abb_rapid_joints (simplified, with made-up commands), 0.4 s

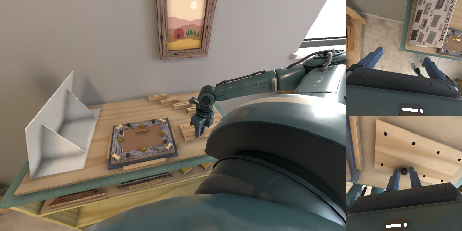R joints 39 98 -67 121 81 -63 28, 289 -439 42, 0 0 -100, -3 -100 0, 27. L joints 112 35 -79 60 96 -99 -6, 596 253 413, 29 -19 -94, -56 -83 -1, 110. Torso joints 447. Base. Head -45 42. Camera 88 -59 522, 52 -53 -67, -71 -71 0
T_ROB_R: MoveAbsJ [39.1,98.1,-66.6,120.7,81.2,-63.5,28.0], v10, fine, tool0;
T_ROB_R: g_MoveTo 27.0;
T_ROB_L: MoveAbsJ [111.7,35.5,-79.4,59.7,96.4,-98.9,-6.3], v10, fine, tool0;
T_ROB_L: g_MoveTo 110.0;
Set_torso [447.2];
Set_base [0.0,0.0,0.0];
Set_head [-45.1,42.1];

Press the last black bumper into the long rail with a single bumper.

T_ROB_R: g_MoveTo 0.0;
Set_base [0.2,0.1,0.0];
Set_head [-44.9,42.1];
